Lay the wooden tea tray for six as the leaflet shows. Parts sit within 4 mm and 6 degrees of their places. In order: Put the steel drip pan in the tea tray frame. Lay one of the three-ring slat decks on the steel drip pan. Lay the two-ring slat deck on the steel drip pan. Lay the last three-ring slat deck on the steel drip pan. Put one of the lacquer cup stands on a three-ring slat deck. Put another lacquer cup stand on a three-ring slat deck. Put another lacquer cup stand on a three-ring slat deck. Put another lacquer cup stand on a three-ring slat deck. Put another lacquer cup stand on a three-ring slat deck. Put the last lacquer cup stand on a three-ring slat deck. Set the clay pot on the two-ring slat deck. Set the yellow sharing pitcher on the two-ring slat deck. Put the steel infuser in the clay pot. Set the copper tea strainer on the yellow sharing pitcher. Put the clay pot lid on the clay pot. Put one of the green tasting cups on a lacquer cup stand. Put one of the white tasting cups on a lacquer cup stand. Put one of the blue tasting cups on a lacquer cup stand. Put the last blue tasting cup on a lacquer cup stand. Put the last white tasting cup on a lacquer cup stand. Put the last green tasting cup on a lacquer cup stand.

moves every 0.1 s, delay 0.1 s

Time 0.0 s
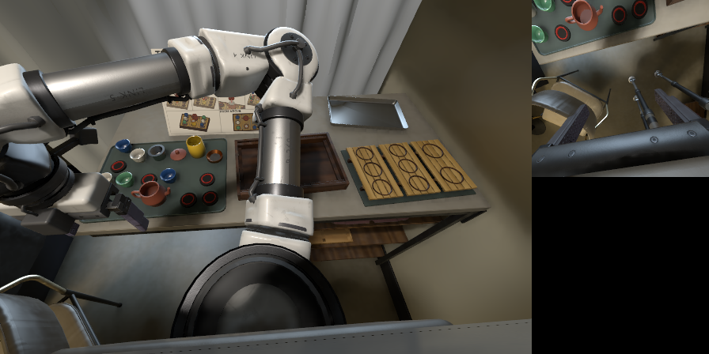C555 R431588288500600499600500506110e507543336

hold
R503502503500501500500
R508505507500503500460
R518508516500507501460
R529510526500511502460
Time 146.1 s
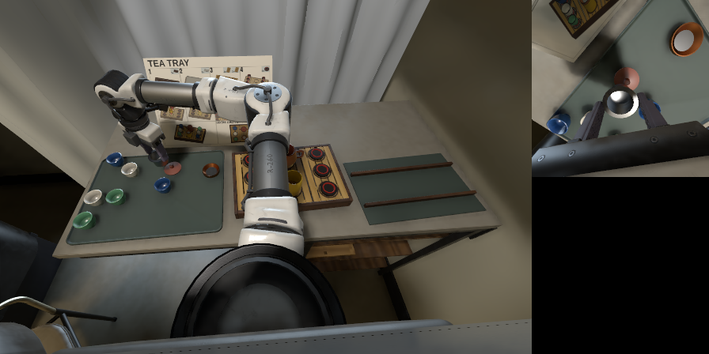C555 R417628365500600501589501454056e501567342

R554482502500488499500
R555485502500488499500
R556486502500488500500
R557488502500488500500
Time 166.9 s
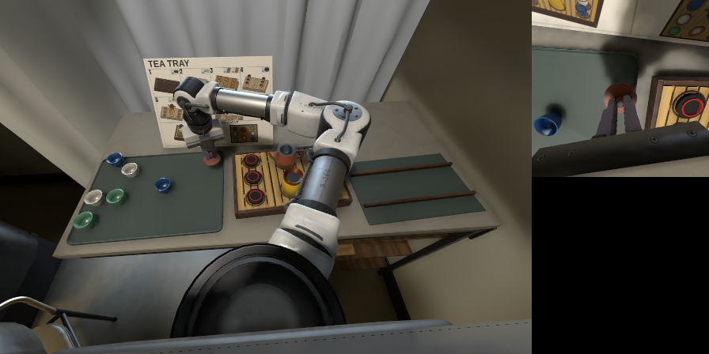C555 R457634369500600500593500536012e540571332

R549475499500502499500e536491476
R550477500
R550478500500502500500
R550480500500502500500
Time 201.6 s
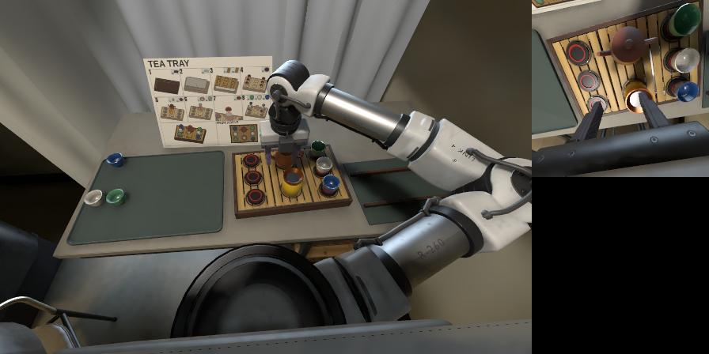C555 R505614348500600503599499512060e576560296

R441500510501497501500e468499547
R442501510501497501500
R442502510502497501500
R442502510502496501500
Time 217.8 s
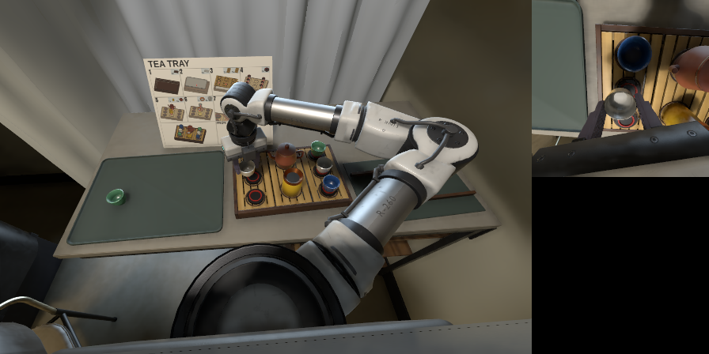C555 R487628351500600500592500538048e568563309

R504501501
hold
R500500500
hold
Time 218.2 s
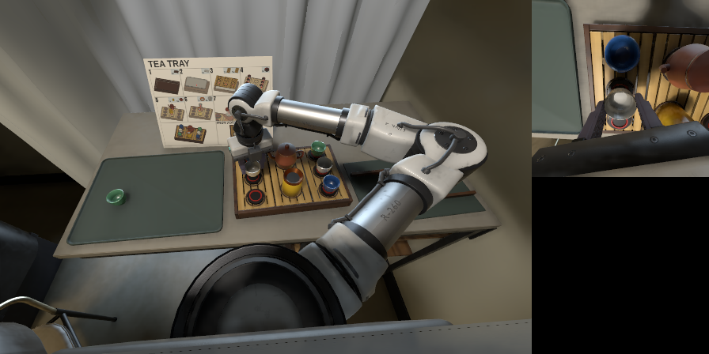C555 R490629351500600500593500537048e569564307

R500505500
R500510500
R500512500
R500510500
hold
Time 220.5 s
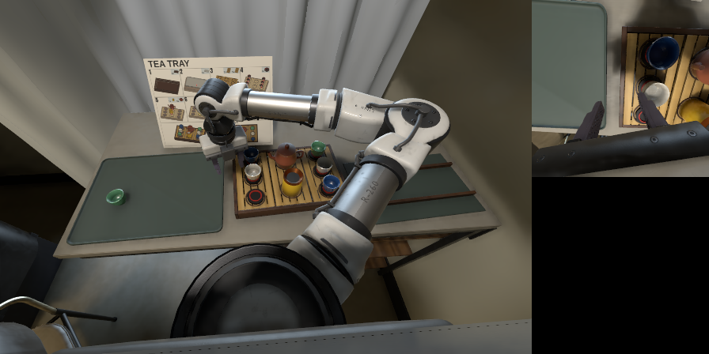C555 R471624348501600500593499537060e556560320

R442501491500500501500
R442501491
R442502491
R442502490
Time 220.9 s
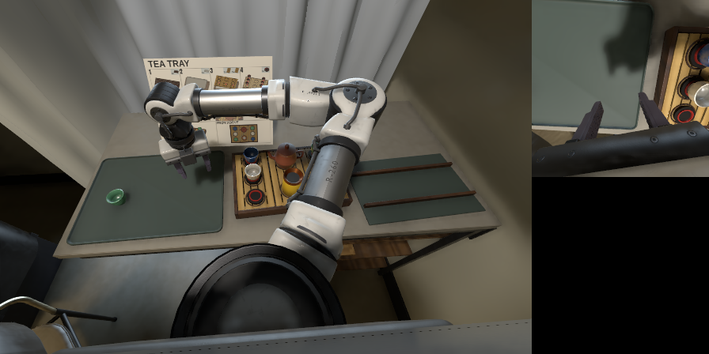C555 R447625344500600500593500537060e536559332

R442503490
R442504491e444507513
R442506491
R443507491
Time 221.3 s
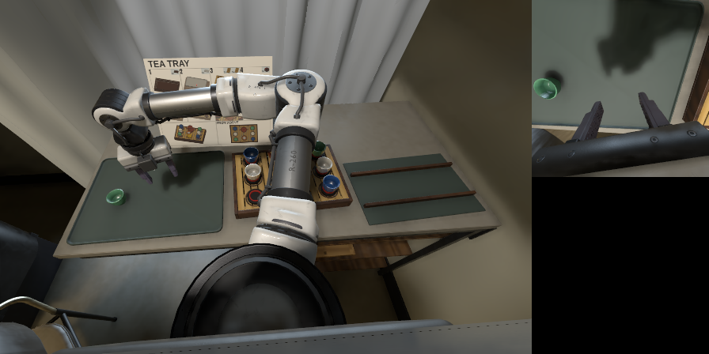C555 R420626340501600500593499537060e507561341

R443509491500500501500
R444511491
R447515492
R453518493
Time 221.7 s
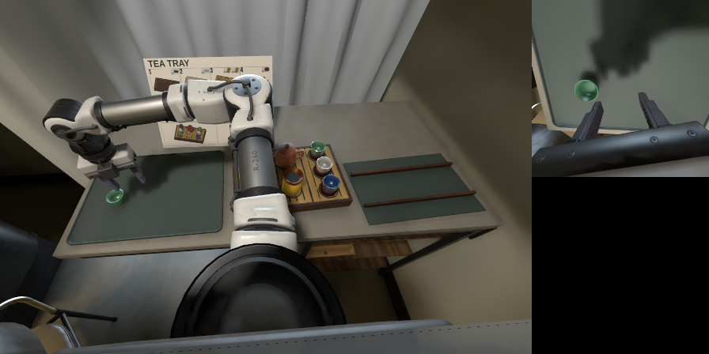C555 R400630337501600500593500537060e490564341

R467519495
R482516498
R494509500
hold
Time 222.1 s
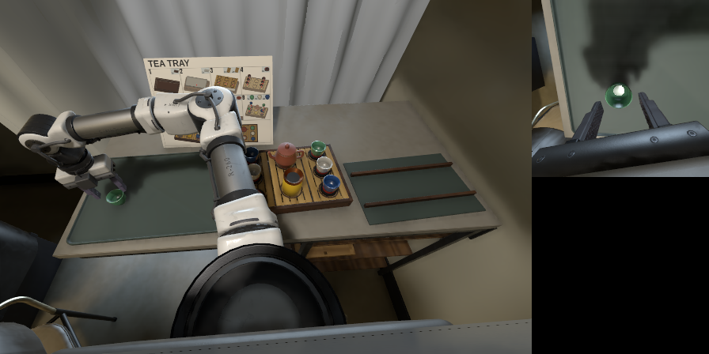C555 R385637335501600500593499537060e475568338

hold
hold
R500507500
R500514500
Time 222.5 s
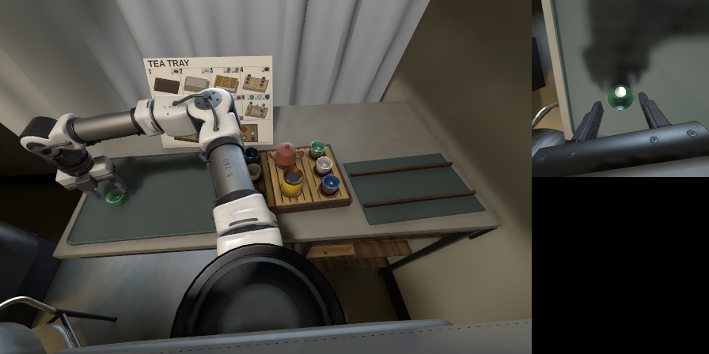C555 R385638335500600500593500537060e475568338

R500517500
R500514500
R501508500
hold
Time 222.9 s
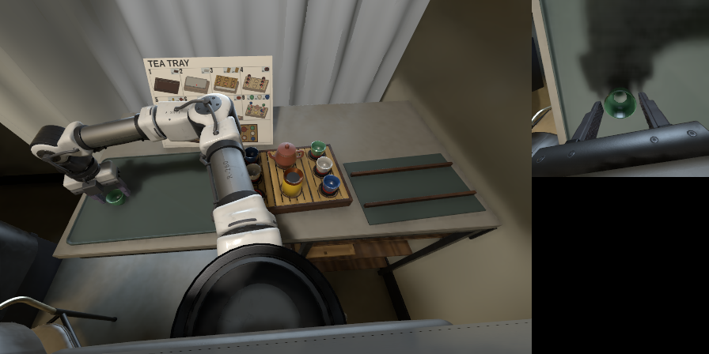C555 R385644335500600500593500537060e474571338

R500500500
R500500500500500500483
hold
hold
hold
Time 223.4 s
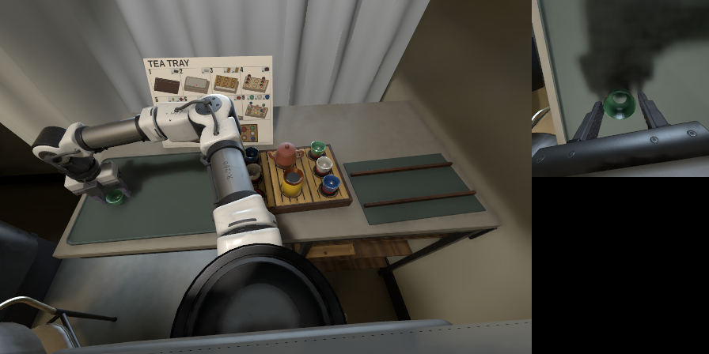C555 R385644335500600500593500537047e475572339

hold
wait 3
R502493500
R507486500
R522480500
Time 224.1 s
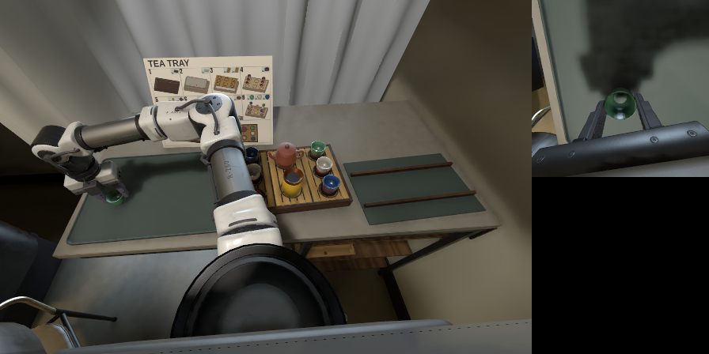C555 R386641335500600500593500537047e476570339

R538479500
R549481500
R554485500
R557489499
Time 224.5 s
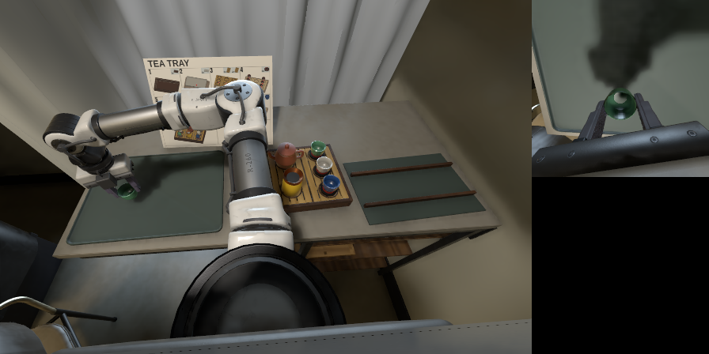C555 R401634335499600501593500537047e489566341

R558491499
R558492500
R558494500
R558495499
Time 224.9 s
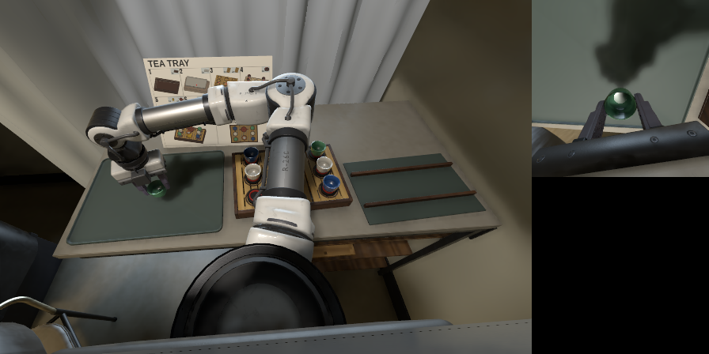C555 R425631334499600500593501537047e512562340

R558495499e557498482
R558496500e556499478
R558497500e557499473
R558497500500500499500e554498469
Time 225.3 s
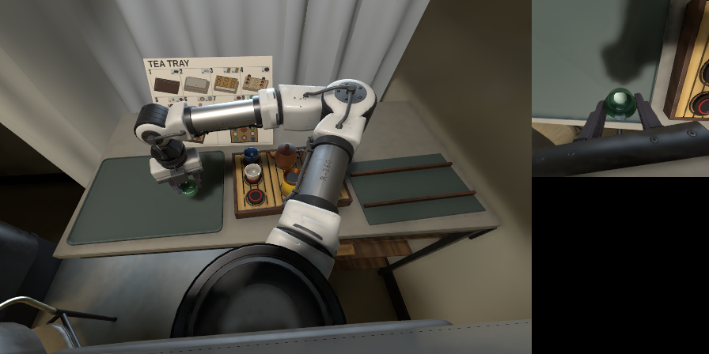C555 R449629334499600500593501537047e536561333

R558498499
R558499499
R557500499
R555500500
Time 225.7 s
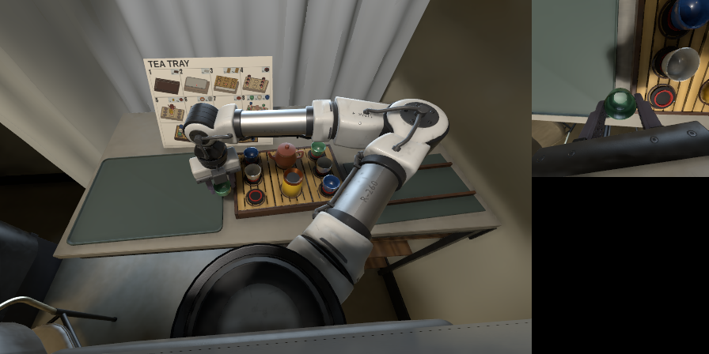C555 R472628333499600500593500537047e559561318

R551501500
R538502500
R524503499
R511502500
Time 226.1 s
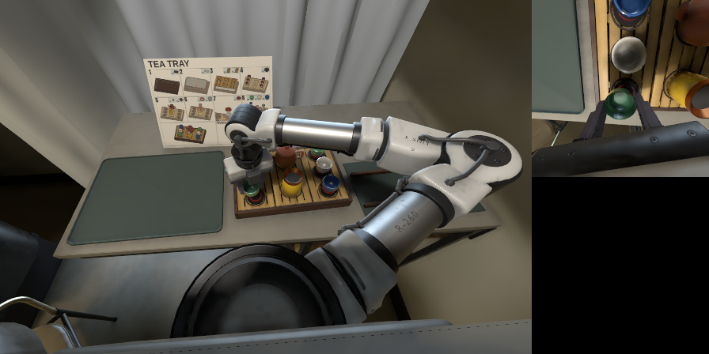C555 R491629333499600500593501537047e574561300

hold
hold
hold
R500505500
R499510500
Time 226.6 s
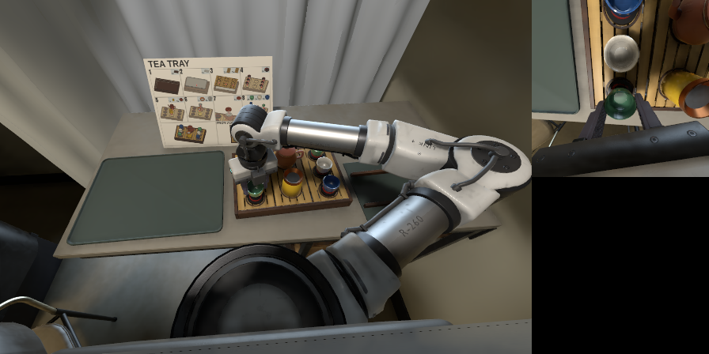C555 R492629333500600500593500537047e575561297

R499512500
R499510500
hold
R500502500500500500510
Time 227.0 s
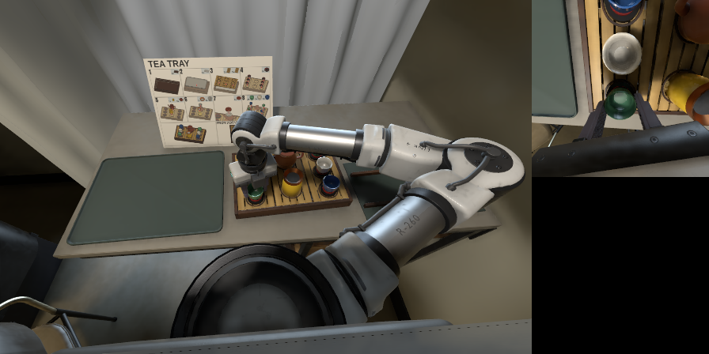C555 R492633333500600500593500537047e575563298

hold
hold
hold
hold
